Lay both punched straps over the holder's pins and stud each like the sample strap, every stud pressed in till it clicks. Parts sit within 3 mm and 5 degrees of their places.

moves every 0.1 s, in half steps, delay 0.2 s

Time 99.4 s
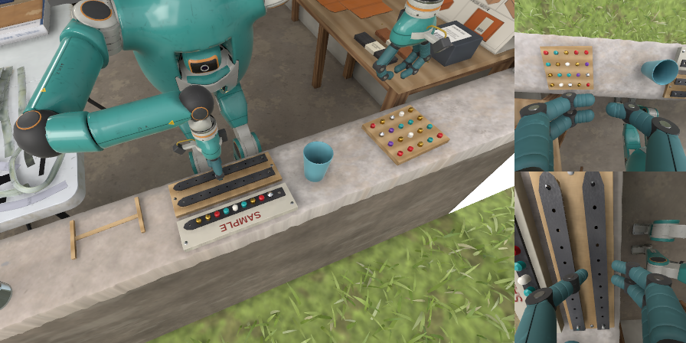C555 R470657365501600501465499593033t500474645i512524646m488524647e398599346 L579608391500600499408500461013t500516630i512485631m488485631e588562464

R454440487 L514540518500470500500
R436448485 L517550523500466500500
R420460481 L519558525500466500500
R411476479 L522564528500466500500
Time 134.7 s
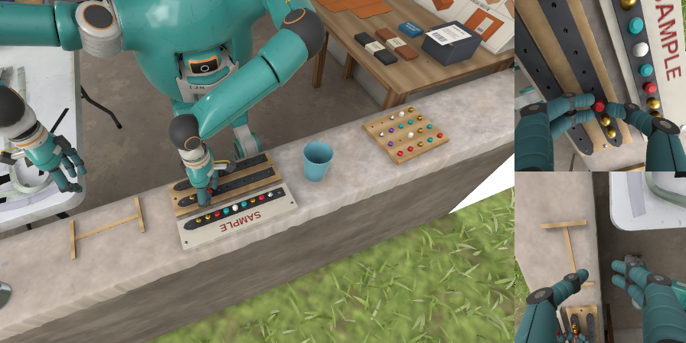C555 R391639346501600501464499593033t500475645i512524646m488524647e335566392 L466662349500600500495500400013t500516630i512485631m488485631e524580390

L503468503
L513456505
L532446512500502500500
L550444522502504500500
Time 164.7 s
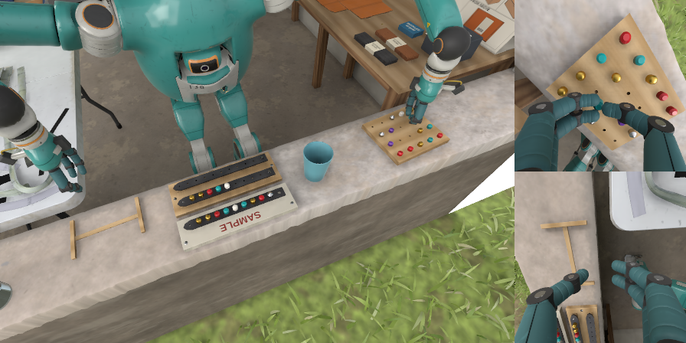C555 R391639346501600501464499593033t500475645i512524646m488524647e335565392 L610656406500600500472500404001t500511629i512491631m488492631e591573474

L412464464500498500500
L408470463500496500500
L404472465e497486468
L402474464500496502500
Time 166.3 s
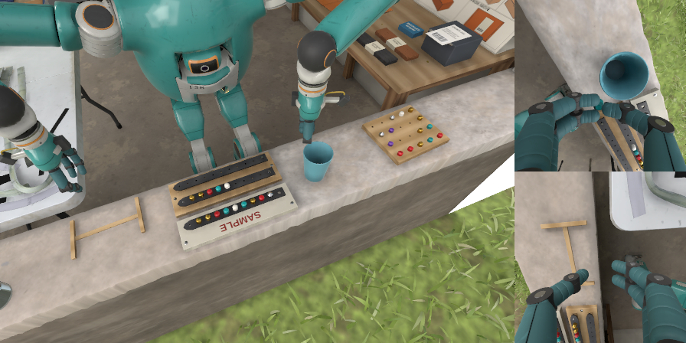C555 R391639346500600501464499593033t500475645i512524646m488524647e335566392 L527638375500600500489500401001t500511629i512491631m488492631e579564431

L405522457498496500500e430504424
L411526460498496500500e432512432
L414532463e432520439
L422536465e436524448
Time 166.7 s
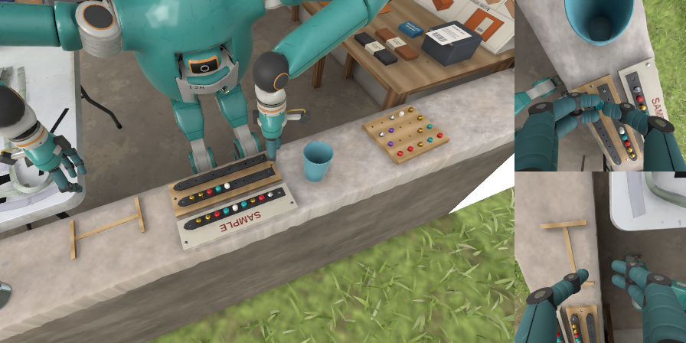C555 R391639346500600501464499593033t500475645i512524646m488524647e335566392 L506642366501600500493500400001t500511629i512491631m488492631e565565413

L433536470e442524457
L444532474498498501500e452520468
L456530479
L469530484500500500500
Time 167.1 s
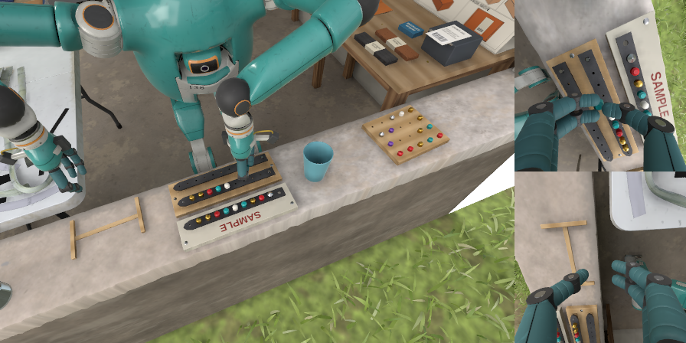C555 R391638346500600501464499593033t500475645i512524646m488524647e335566392 L489650359500600501494501400001t500511629i512491631m488492631e550570400

L480528489
L489520495
L496514499
hold
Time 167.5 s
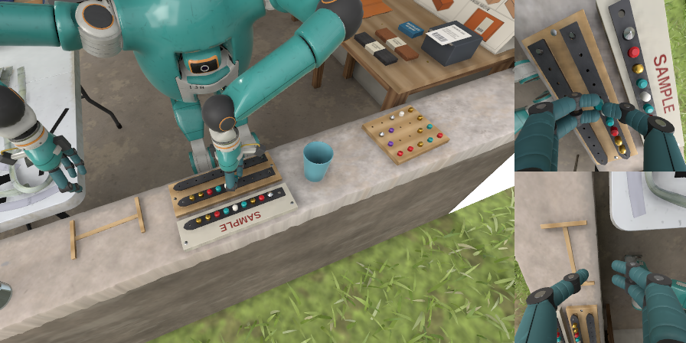C555 R391639346500600501464499593033t500475645i512524646m488524647e335565392 L483656355500600501495501400001t500511629i512491631m488492631e542575396

hold
hold
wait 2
L500504500
L500508500
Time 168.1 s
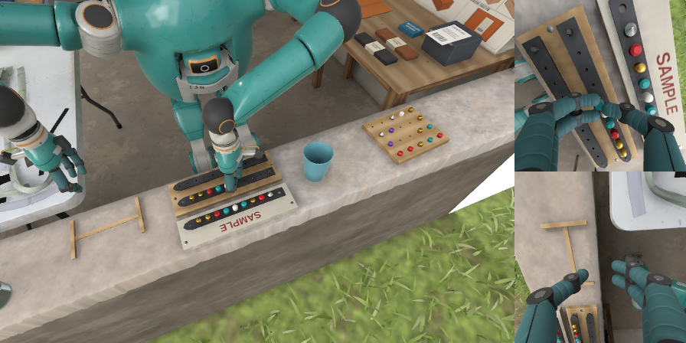C555 R391639346501600501464499593033t500475645i512524646m488524647e335565392 L482657355500600500494500400001t500511629i512491631m488492631e542576395

L500512500
L500512500
L500514500
L500514500
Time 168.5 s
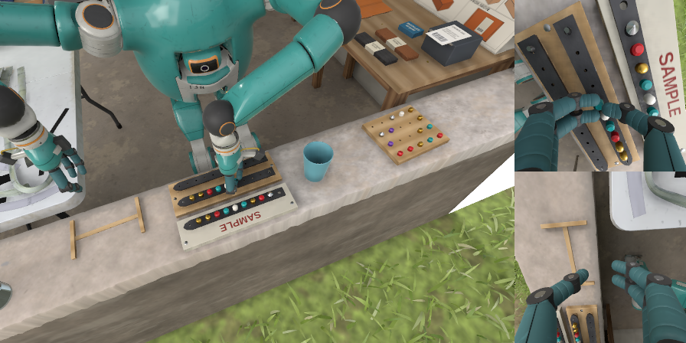C555 R391639346501600501464499593033t500475645i512524646m488524647e335565392 L482659355500600500494500400001t500511629i512491631m488492631e542577395

L500510500
hold
hold
L500512502
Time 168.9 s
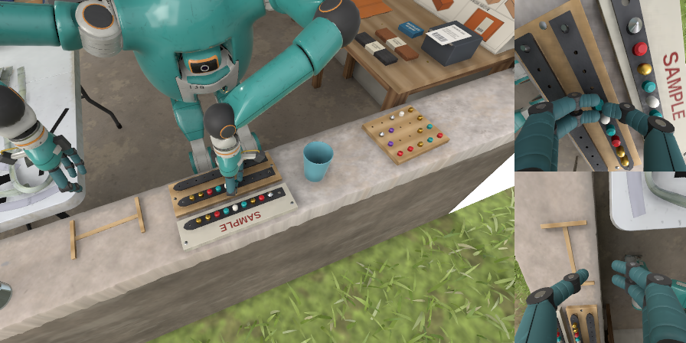C555 R391639346501600501464499593033t500475645i512524646m488524647e335565392 L482661355500600500495500400001t500511629i512491631m488493630e541578395

L500518502
L501520502
L501522502
hold
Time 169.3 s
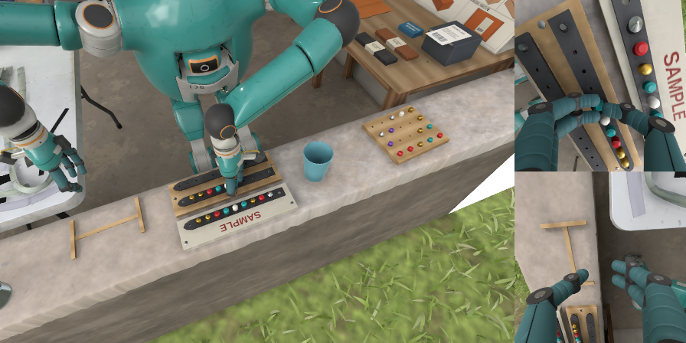C555 R391639346501600501464499593033t500475645i512524646m488524647e335565392 L482662355500600500495500400001t500511629i512492630m488493629e541578395

hold
L501510502
L501500502
L500500502t500499500i500500501m500499501
Lt500502501i500496501m500495501
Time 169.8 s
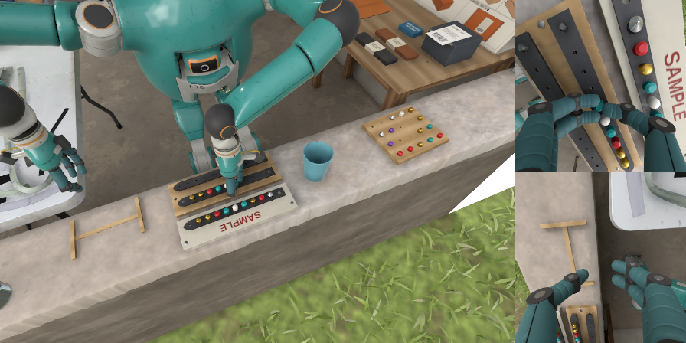C555 R391639346501600501464499593033t500475645i512524646m488524647e335565392 L482662355500600500495500400001t500511628i512492630m488493629e542578395

Lt500505501i500494500m500493501
Li500493500m500492501
L500500500t500504500
Li500498500m500498500
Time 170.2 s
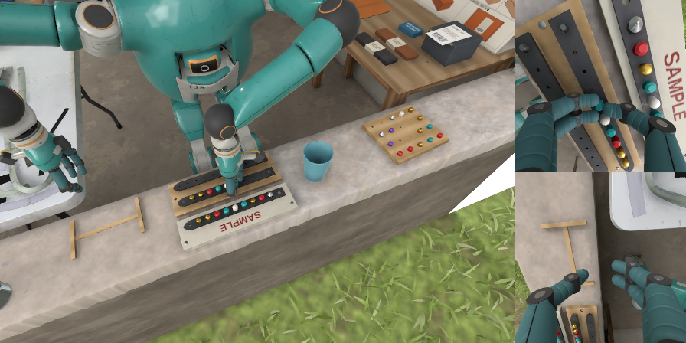C555 R391639346501600501464499593033t500475645i512524646m488524647e335565392 L482662355500600500495500400005t500513629i512489630m488490630e541578395

Lt500501500
L500498500
L500492500t500499500
L502482500t500499500
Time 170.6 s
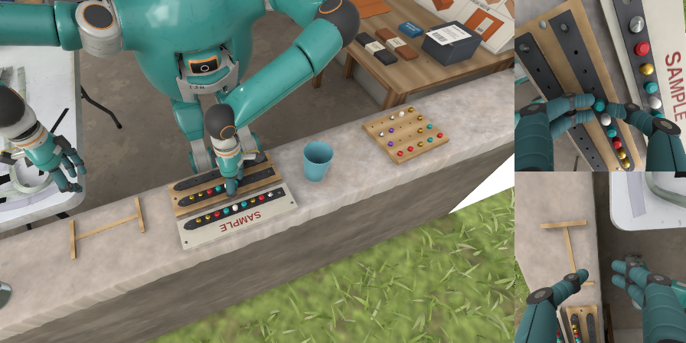C555 R391639346501600501464499593033t500475645i512524646m488524647e335565392 L482662356500600500494500400014t500517629i512485630m488485631e541578395

L506470501
L512460503
L529452507
L551450512
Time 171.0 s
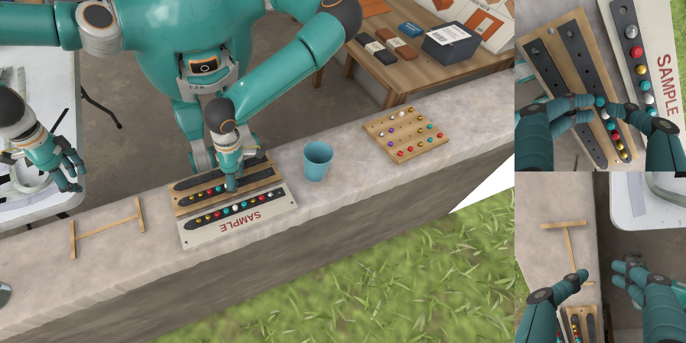C555 R391639346501600501464499593033t500475645i512524646m488524647e335565392 L483657356500600500494500400013t500516629i512485630m488485631e542576395

L572452517500502500500
L584456520e566470549
L591462522502502500500e567474555
L595468523502504500500e568484560
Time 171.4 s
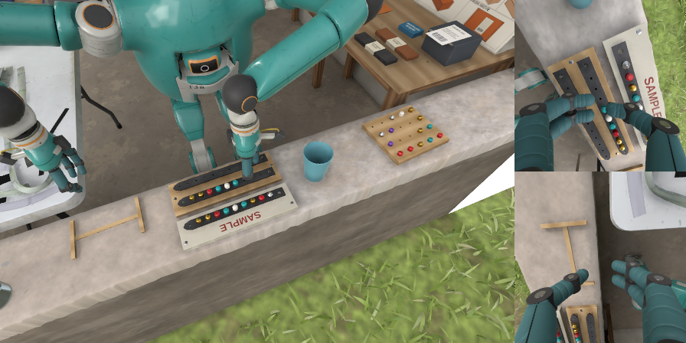C555 R391639346501600501464499593033t500475645i512524646m488524647e335565392 L496646359500600500494500400013t500516629i512485630m488485631e552570402

L597476523500506500500e564492561
L597482523500506500500e559492563
L599488524502504499500
L599492524502506499500
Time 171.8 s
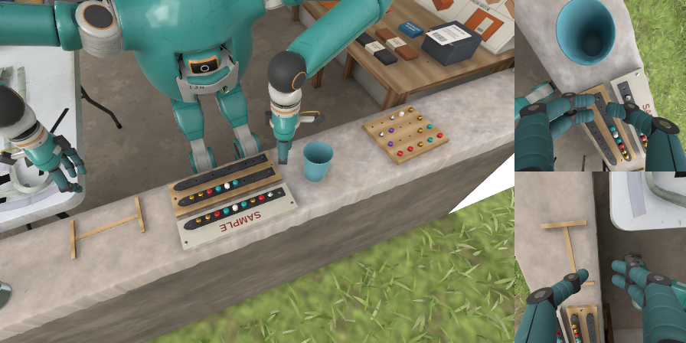C555 R391639346501600501464499593033t500475645i512524646m488524647e335565392 L517639363500600499490499400013t500516629i512485630m488485631e567566415

L599498524500508500500
L600502522500506500500
L600504522500508500500
L600508522500508500500e526504554
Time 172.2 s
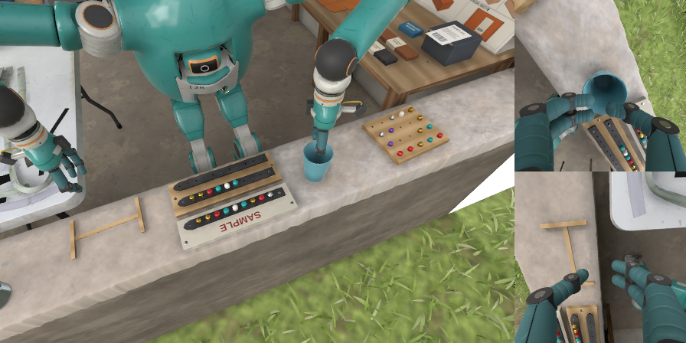C555 R391639346501600501464499593033t500475645i512524646m488524647e335566392 L540638369500600500485500401013t500516629i512485630m488485631e579566429

L599510524500508498500
L599512526500510498500
L599516526500508500500
L599518526500506500500
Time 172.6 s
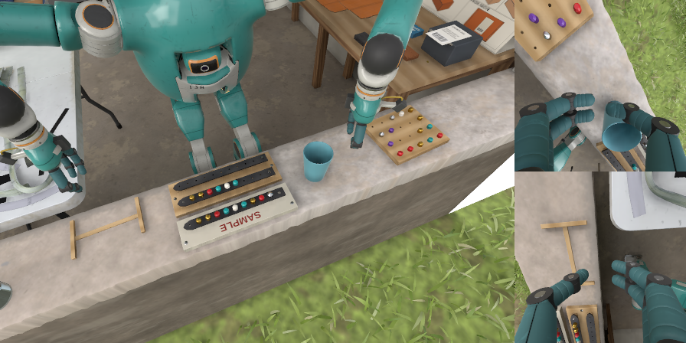C555 R391639346501600501464499593033t500475645i512524646m488524647e335565392 L562640374500600500479500402013t500516629i512485630m488485631e585568442

L597520525
L597520523500504498500
L596520521e506506520
L592522518500502500500e503506511
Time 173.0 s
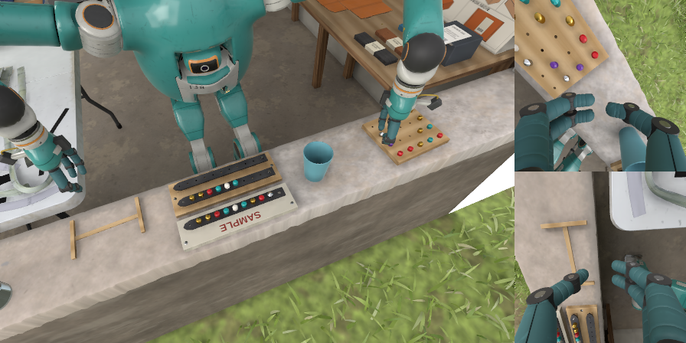C555 R391639346501600501464499593033t500475645i512524646m488524647e335565392 L584644379500600500475500403013t500516629i512485630m488485631e589571452

L583522516500502500500
L572524515
L561522513500502498500
L549522510
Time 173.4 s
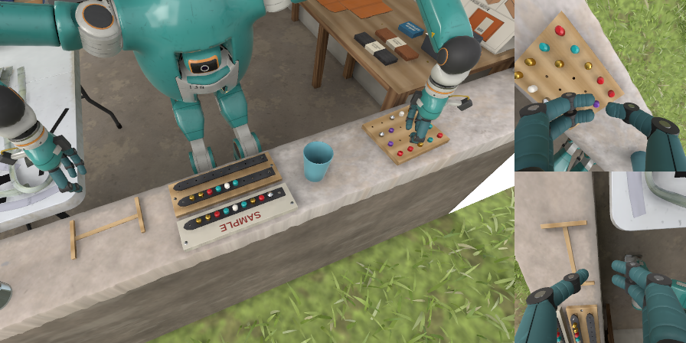C555 R391639346501600501464499593033t500475645i512524646m488524647e335565392 L604649383499600500473500404013t500516629i512485630m488485631e590573455

L534524506
L521524505498502500500
L510520502
L504512501
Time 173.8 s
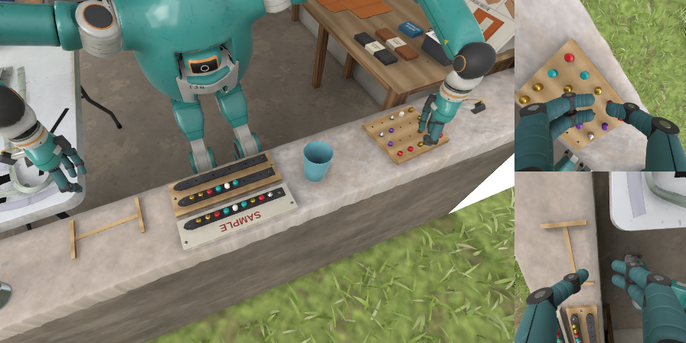C555 R391639346501600501464499593033t500475645i512524646m488524647e335565392 L613654385500600500472500404013t500516629i512485630m488485631e591576454

L500506500
hold
hold
hold
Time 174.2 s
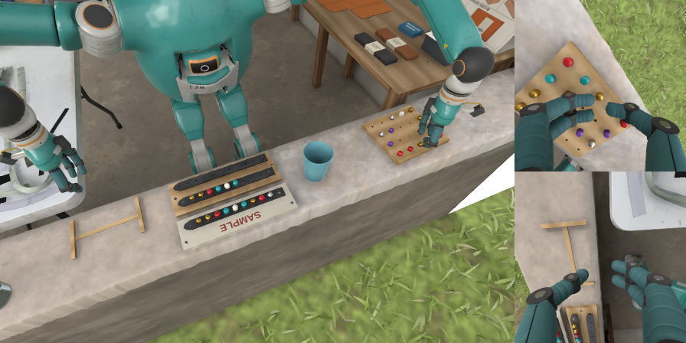C555 R391639346501600501464499593033t500475645i512524646m488524647e335565392 L614656385500600500471500404013t500516629i512485630m488485631e591578454

hold
L498508500
L498518500
L498524500
L500526500
L500522500
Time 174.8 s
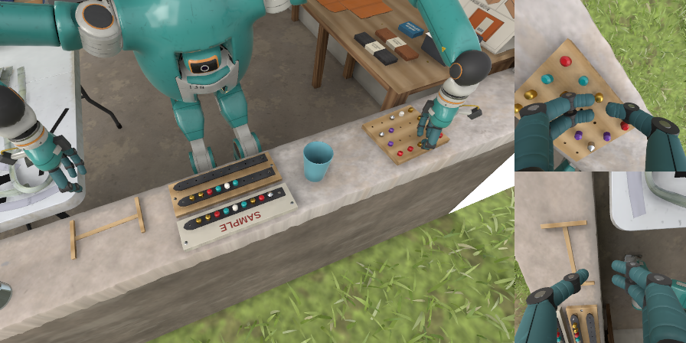C555 R391639346501600501464499593033t500475645i512524646m488524647e335565392 L614659385500600500472500404013t500516629i512485630m488485631e591578453

L500514500t500496500i500504500m500504500
L500508500t500495500i500505500m500505500
L500506500i500505500m500505500
Lt500496500i500505500m500505500
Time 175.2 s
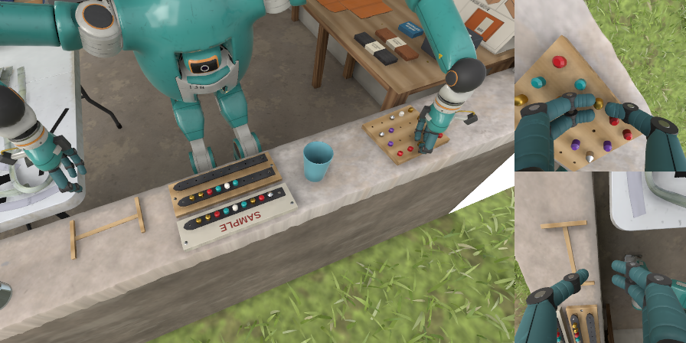C555 R391639346501600501464499593033t500475645i512524646m488524647e335565392 L614663385500600500472500404009t500514629i512487630m488487631e591580452

Lt500497500i500505500m500505500
Lt500501500i500505500m500501500
Lt500500499i500501499m500501499
Lt500498498i500501498m500502498
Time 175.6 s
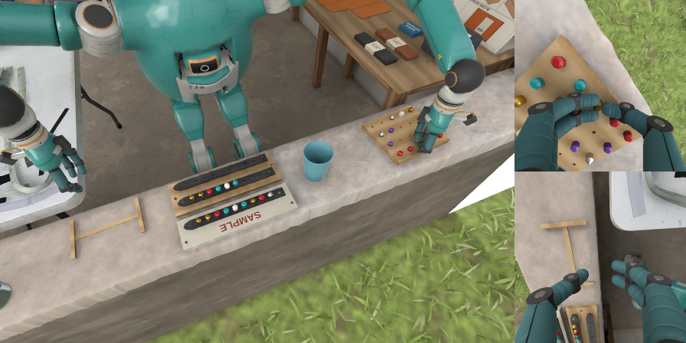C555 R391639346501600501464499593033t500475645i512524646m488524647e335565392 L614663385500600500472500404002t500511630i512491631m488491631e591580452

L500500500
L500492500
L498482500
L492468498
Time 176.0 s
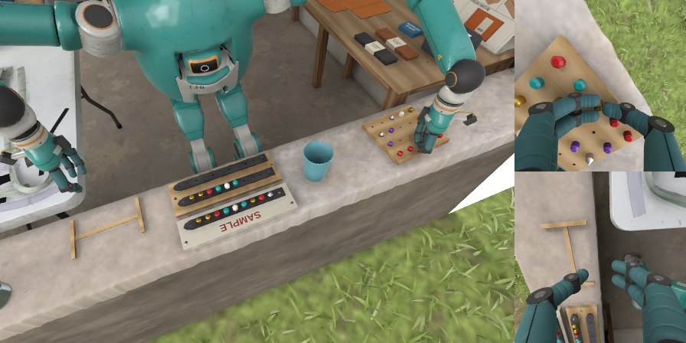C555 R391639346501600501464499593033t500475645i512524646m488524647e335565392 L614663385500600500472500404002t500511629i512492630m488492631e591580452

L482456496
L461450491500498500500e497472505
L439452487
L422452483500496500500
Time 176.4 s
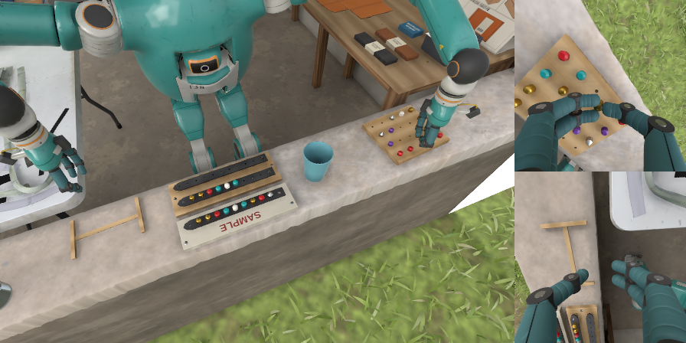C555 R391639346501600501464499593033t500475645i512524646m488524647e335565392 L611655384500600500472500404002t500511629i512492630m488492631e591578454

L410458482502494500500
L402466479502492500500
L399474476500492500500
L399480476500490500500
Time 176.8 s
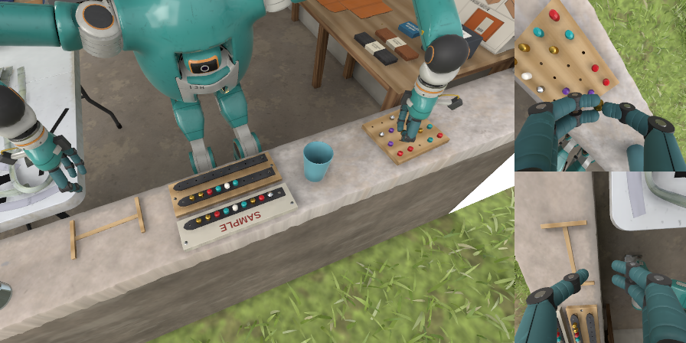C555 R391639346501600501464499593033t500475645i512524646m488524647e335566392 L592646381500600500475500403002t500511629i512492630m488492631e590572455

L399484476500490502500e487484462
L399484476500490502500
L397484475500492500500
L399486476502494500500
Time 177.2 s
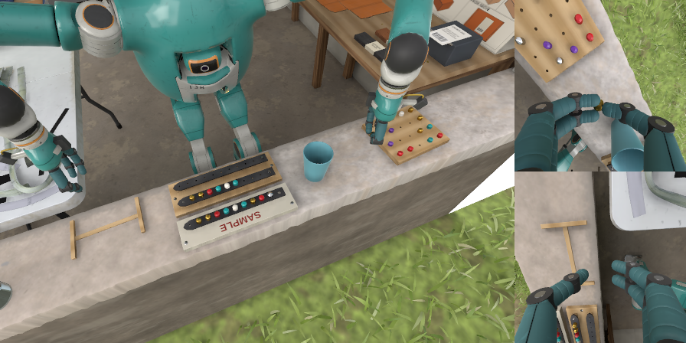C555 R391639346500600501464499593033t500475645i512524646m488524647e335566392 L570641376500600500482500402002t500511629i512492630m488492631e588570449

L399486476501494502500
L398490478500494502500e468484443
L395494475500494500500
L395498475500496500500
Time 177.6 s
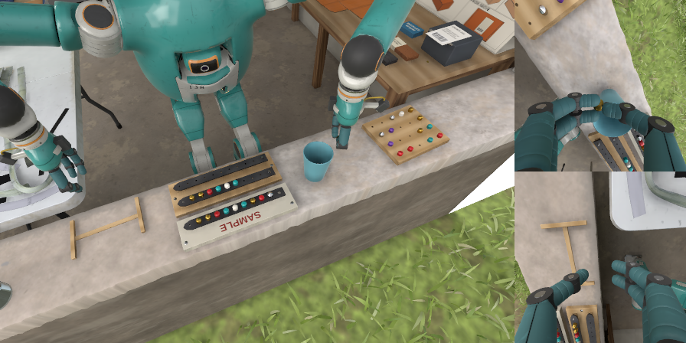C555 R391639346500600501464499593033t500475645i512524646m488524647e335566392 L547638370500600500488500401002t500511629i512492630m488492631e583568437

L399504476500496502500
L399512476500496502500
L401522476500496500500e442504433
L404532479e439506436
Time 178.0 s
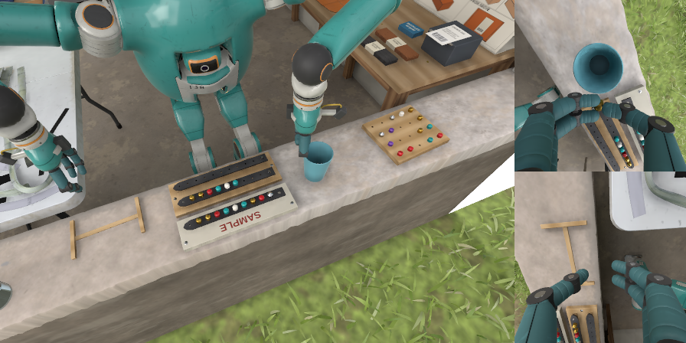C555 R391639346500600501464499593033t500475645i512524646m488524647e335565392 L524638365500600500491500400002t500511629i512492630m488492631e574566422

L410536480498498500500
L420540481
L432542484500498502500
L443540488
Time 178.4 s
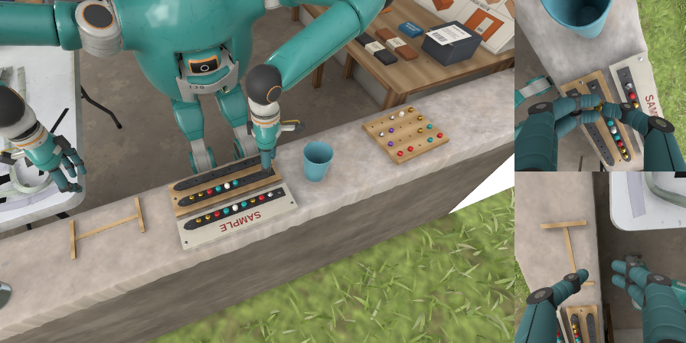C555 R391639346500600501464499593033t500475645i512524646m488524647e335565392 L502645361501600500493500400002t500511629i512492630m488492631e560567408

L453534491
L467530492
L477526494
L486520497
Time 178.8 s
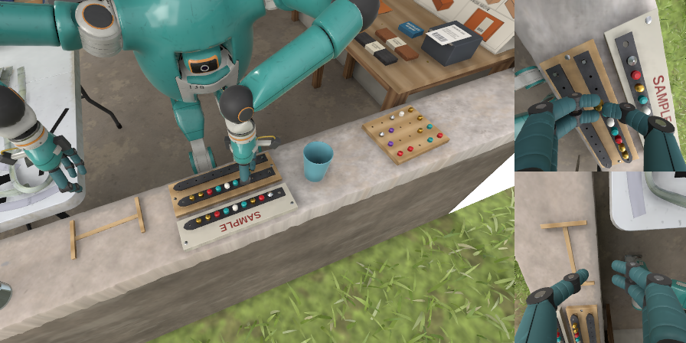C555 R391639346500600501464499593033t500475645i512524646m488524647e335565392 L490654358500600501494501400002t500511629i512492630m488492631e550573400

L496512499498498500500
L500506500
hold
hold
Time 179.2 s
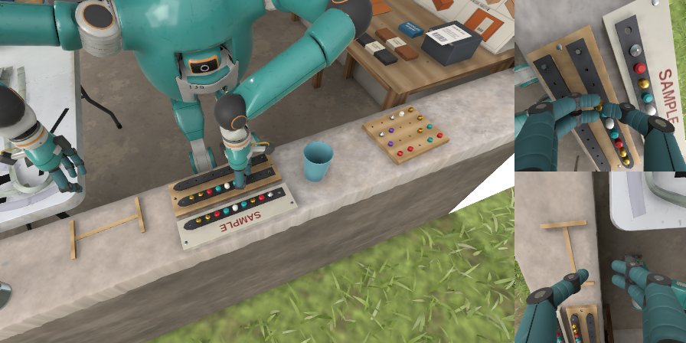C555 R391639346501600501464499593033t500475645i512524646m488524647e335565392 L488657358500600500495500400002t500511629i512492630m488492631e547576398

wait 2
L500504502
L500508502
L500512500
L500512500
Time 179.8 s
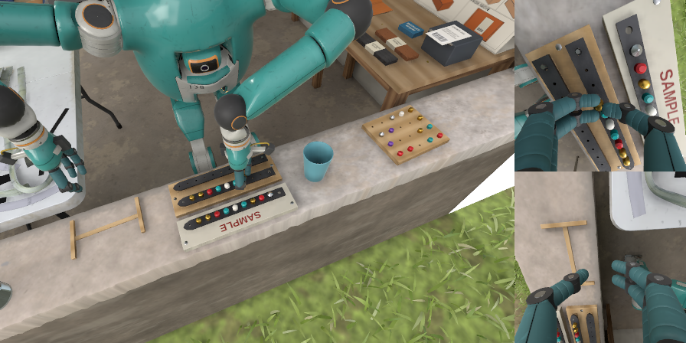C555 R391639346501600501464499593033t500475645i512524646m488524647e335565392 L488658358500600500495500400002t500511629i512492630m488492631e547576398

L500514500
L500514500
L500510500
hold
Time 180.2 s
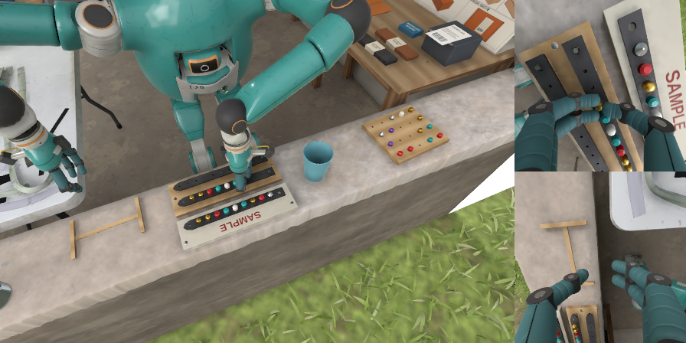C555 R391639346501600501464499593033t500475645i512524646m488524647e335565392 L488661358500600500495500400001t500511629i512492630m488492630e547578397

hold
L500512500
L500520500
L500522500e497508497
L501522502e495504497
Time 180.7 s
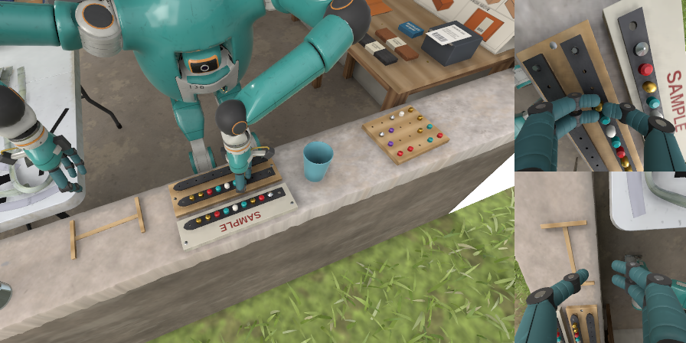C555 R391639346501600501464499593033t500475645i512524646m488524647e335565392 L488662357500600500495500400001t500511629i512492629m488492630e547578397

hold
hold
hold
L500510502
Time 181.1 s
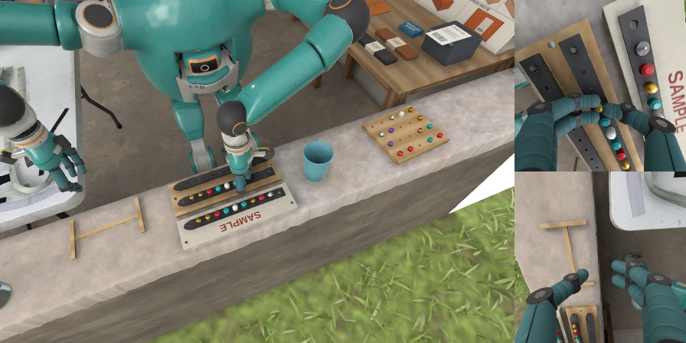C555 R391639346501600501464499593033t500475645i512524646m488524647e335565392 L488662357500600499495499400001t500511628i512492628m488492628e547578397

L500500502i500501502
L500500502t500499501i500499502m500499502
Lt500502500i500496501m500496501
L500502502t500505501i500494501m500494501
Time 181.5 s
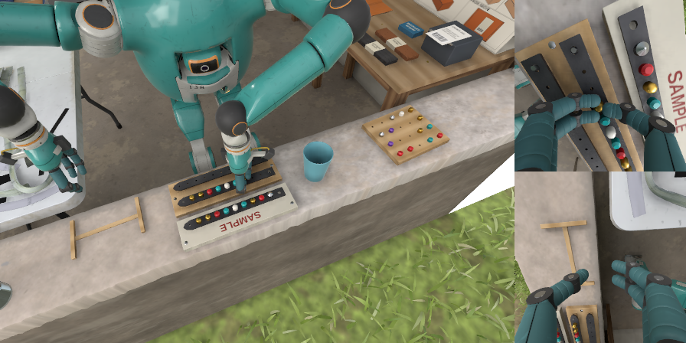C555 R391639346501600501464499593033t500475645i512524646m488524647e335566392 L488662357500600500495500400001t500511629i512492629m488492629e547578397

Li500493501m500493501
Li500493501m500494501
Lt500501500i500497501m500498501
Li500500501
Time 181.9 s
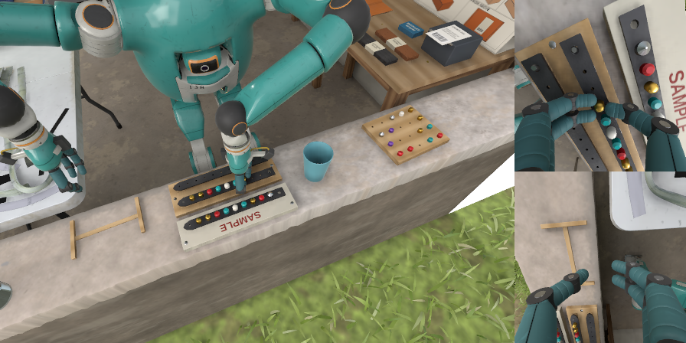C555 R391639346501600501464499593033t500475645i512524646m488524647e335565392 L488662358500600500495500400011t500515630i512486630m488486630e547578397

L500498498i500501500
L500492498
L502482500
L506468501
L512456503
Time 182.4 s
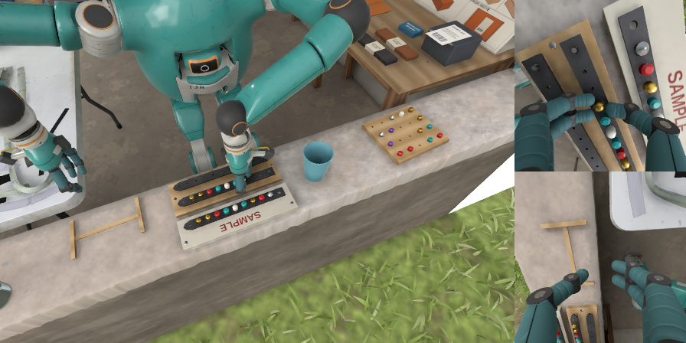C555 R391639346501600501464499593033t500475645i512524646m488524647e335565392 L488661357500600500495500400013t500516629i512485631m488485631e547577397

L527448507500502500500
L549444510502504500500
L570448515502504500500
L584452518500504500500
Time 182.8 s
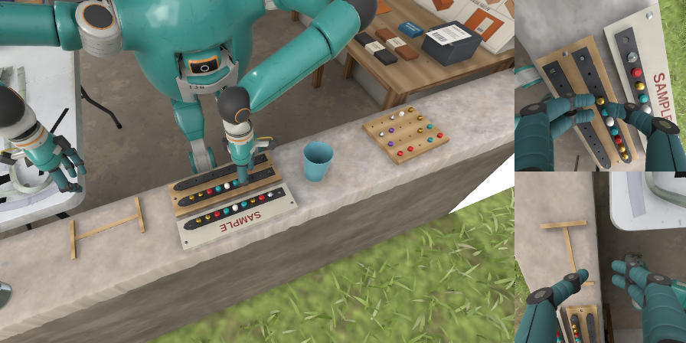C555 R391639346501600501464499593033t500475645i512524646m488524647e335565392 L491652358500600499494499400013t500516629i512485631m488485631e550572400

L590460520500506500500
L596466519502506500500
L598474519502506500500e555486563
L598480519500506500500
